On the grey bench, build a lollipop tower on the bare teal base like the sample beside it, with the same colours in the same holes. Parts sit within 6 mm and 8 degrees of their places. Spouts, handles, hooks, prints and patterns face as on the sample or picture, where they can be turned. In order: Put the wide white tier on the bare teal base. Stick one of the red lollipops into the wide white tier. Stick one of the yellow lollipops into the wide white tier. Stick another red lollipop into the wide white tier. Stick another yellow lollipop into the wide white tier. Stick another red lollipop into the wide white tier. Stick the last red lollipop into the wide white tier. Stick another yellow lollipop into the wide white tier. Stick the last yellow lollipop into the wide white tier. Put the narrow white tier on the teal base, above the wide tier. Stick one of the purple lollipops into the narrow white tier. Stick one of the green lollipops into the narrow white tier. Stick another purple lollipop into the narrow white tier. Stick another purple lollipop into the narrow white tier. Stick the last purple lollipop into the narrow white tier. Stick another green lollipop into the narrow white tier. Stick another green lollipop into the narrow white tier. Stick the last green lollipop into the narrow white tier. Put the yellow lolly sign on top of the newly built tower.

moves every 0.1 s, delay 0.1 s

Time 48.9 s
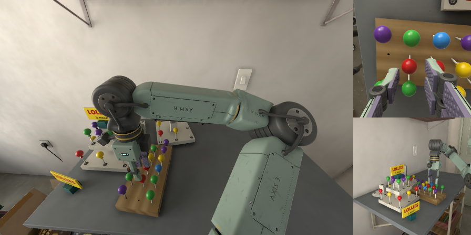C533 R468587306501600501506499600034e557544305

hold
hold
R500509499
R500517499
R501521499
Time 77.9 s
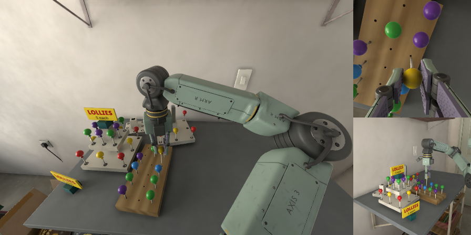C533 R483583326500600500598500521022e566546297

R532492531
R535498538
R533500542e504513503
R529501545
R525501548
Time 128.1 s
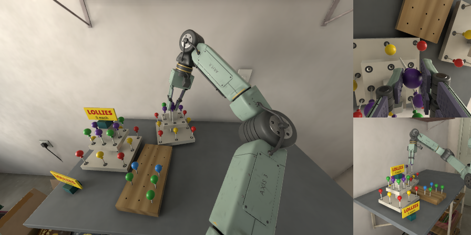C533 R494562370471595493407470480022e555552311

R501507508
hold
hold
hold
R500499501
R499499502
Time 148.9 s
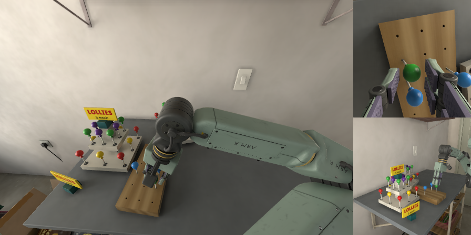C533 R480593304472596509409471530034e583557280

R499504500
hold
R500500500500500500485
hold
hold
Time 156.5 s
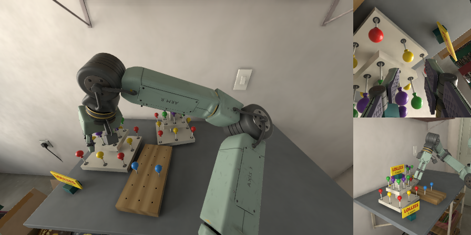C533 R432570318453587518433479428034e546551316

R444512482512478501500
R447517484511479501500e451513521
R450523486511481501500e453520521
R460531489509485501500
R472534492507489501500
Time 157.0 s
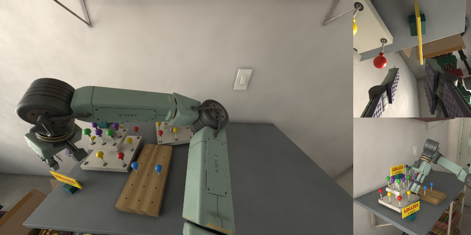C533 R405579309447583517464496407034e522552326

R485530496
R494522500501498501500
R499511501
hold
hold
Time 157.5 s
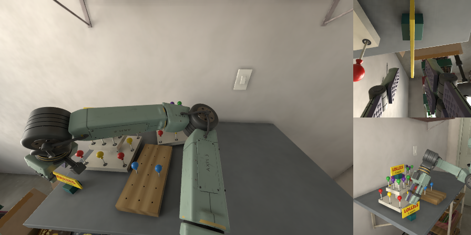C533 R399590308445582516472500404034e516557329

R501511500
R501523500
R501530500
R500528501
R500523500
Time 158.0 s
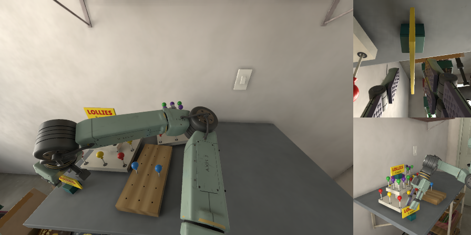C533 R400599308445582516471500404034e517560330

R500517500
R500510500
hold
hold
R500499500500500500466
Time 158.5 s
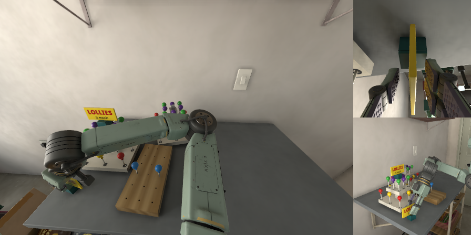C533 R400605308445582516471500404034e517564331

hold
hold
hold
hold
hold
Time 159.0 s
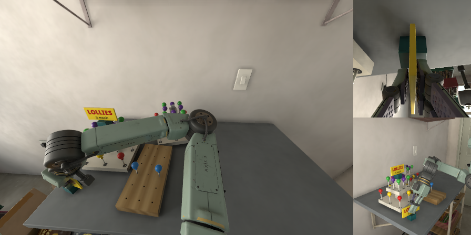C533 R400605308445582516471500404006e517563331

hold
hold
hold
hold
hold
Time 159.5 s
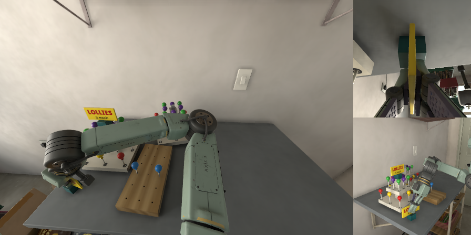C533 R400605308445582516471500404004e517563331

hold
R500486500
R501471500
R503455500498502500500e499483495
R505448500496506501500e501481494
R511446500491512502500e506481493
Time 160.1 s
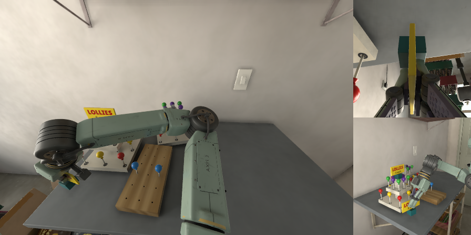C533 R400594308445582516470499404004e517559330

R518452500487518504500
R522462501483523504500
R523474502482524504500
R523481501482525504500
R523486501482524504500
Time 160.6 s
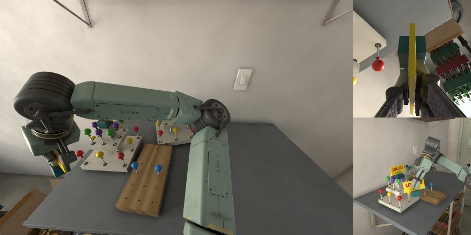C533 R409572308445582514443476422004e524552326

R524489501482524504500
R524490501482524504500
R524489501482525504500
R523489501482525503500
R523489501482525503500
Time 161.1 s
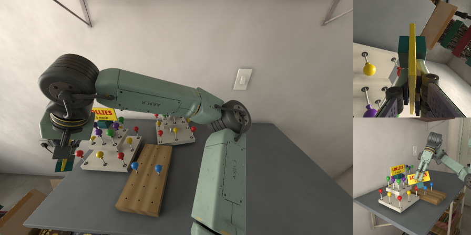C533 R421566309444582512420452463004e536550321

R524489501482524503500
R523489501482524503500
R524489502481525503500
R523489501482524503500
R524489502482524503500
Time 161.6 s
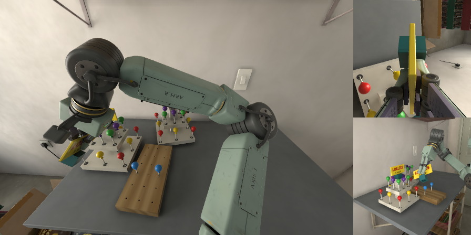C533 R433560309445583510419444517004e548548314

R523490502482524502500
R522491504481525502500
R520491505482524502500
R521491507482525502500
R519493508482524501500
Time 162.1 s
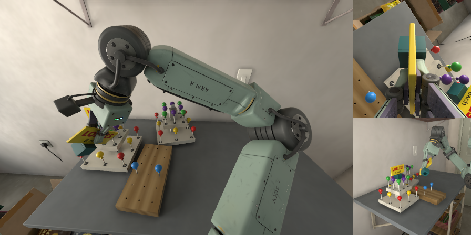C533 R445555311444583507440454566004e559546305

R518494510482524501500e511502491
R518494513482525501500e508507497
R517495514482524502500
R516496515482524501500
R515496517483524501500e507499492
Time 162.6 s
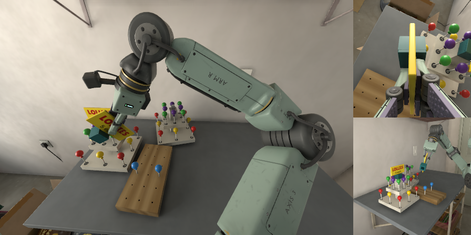C533 R454552316444583504477480595004e565547299

R514497519483525501500e503504499
R514498521482525501500
R513499522482525500500
R512498521482524500500e500501501
R512499522482524500500e499504504
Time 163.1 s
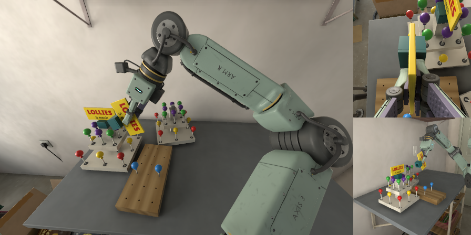C533 R462551326444583501520512597004e567546296

R512500524482525500500e498506506
R512499523482525500500e498503504
R511498522482525500500e498499502
R512499523483524500500e498493498
R512499523483524499500e497499503
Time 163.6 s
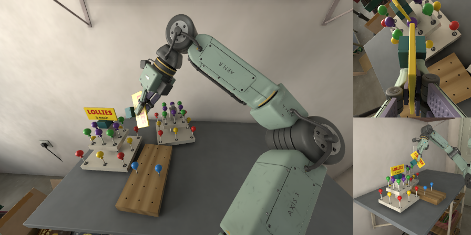C533 R468550338444583498557540571004e567548298

R512499523482525499500e496500505
R512499523482525499500e495498504
R512499523483525499500e495500505
R512499523482525499500e494500506
R512499523482524499500e494495503
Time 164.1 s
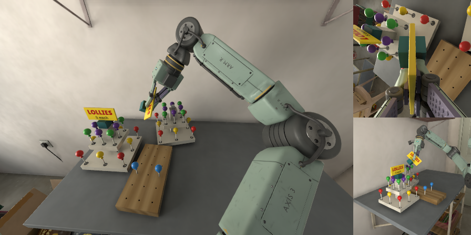C533 R474550350444583496580555525004e564547300

R513499523482525498500
R512498522483524498500e492495505
R512499523482525498500e490500509
R512500523482525498500e489499510
R512499523482525498500e489493506
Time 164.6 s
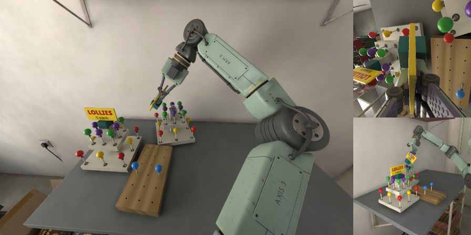C533 R480549361444583493580552472004e560545303

R511498522483524498500
R512499522482524497500
R512499523482524497500
R512499524482525497500
R512499523483525497500
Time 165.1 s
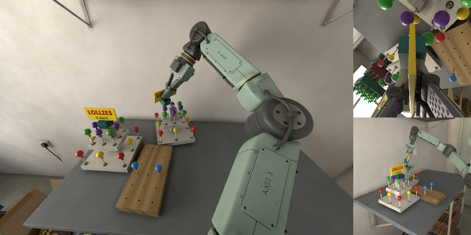C533 R487549373444582490560532426004e553542306

R511499521483523497500
R510501520485521497500
R508504517487518497500
R506508511492512498500
R504510506495507499500
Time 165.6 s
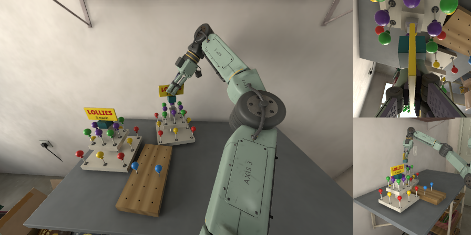C533 R492549383444582488527505404004e544540312

R502508503498503500500
hold
hold
hold
hold
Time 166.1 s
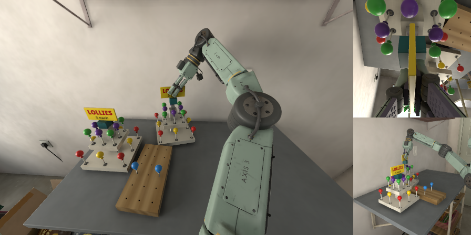C533 R493552385444582488520500402004e544541312

R500506500
R500513500
R500516500
R501515500
R500513500
R500511500
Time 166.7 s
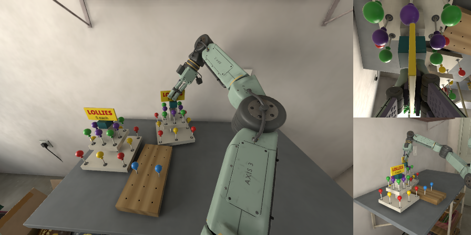C533 R493558385444582488521500402004e547543312

R500506500
hold
R500500500
hold
R500500500500500500512
hold
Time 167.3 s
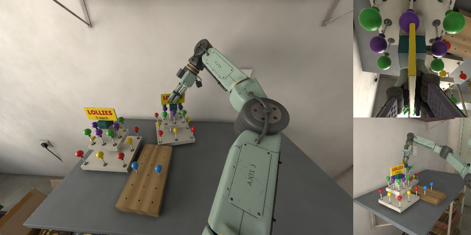C533 R493561385444582488521500402004e549545311

hold
hold
hold
hold
R503486500
R506471501
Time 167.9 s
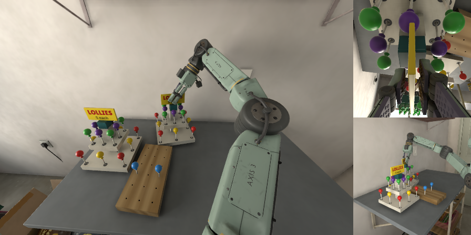C533 R493561385444582488521500402018e549545311

R507461501
R507461498500500499540
R506466484500500499540
R504470468500500500540
R503476453500500500540e537493471
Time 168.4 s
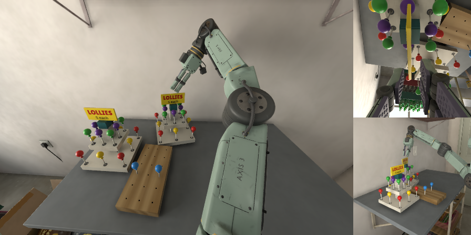C533 R496544383444582488521500402024e540537312

R502479447499500500538e540502472
R502483449e536503474
R502484455e528503478
R501488465e519506487
R500493477e511506493
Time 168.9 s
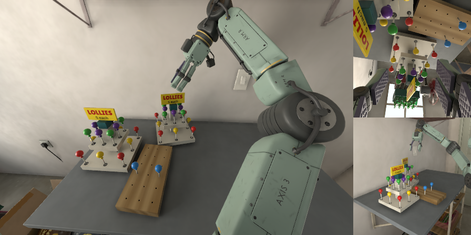C533 R497533359444582489520500402067e558536298

R500498490e505503497
R500499497e501501499
Re499501501
hold
hold
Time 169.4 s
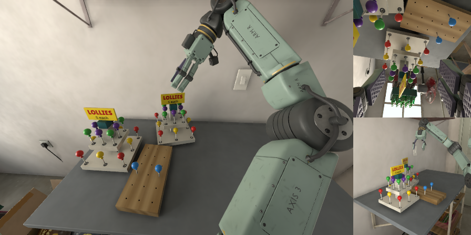C533 R497531353444582488520500402070e561537296

hold
hold
hold
hold
hold
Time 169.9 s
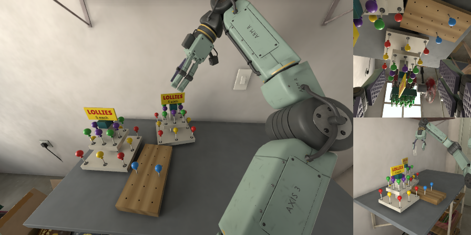C533 R497531353444582488520500402070e560537296

hold
hold
hold
hold
hold
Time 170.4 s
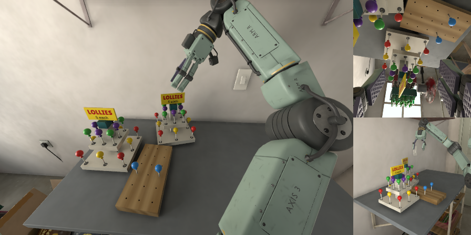C533 R497531353444582488520500402070e560537296

done
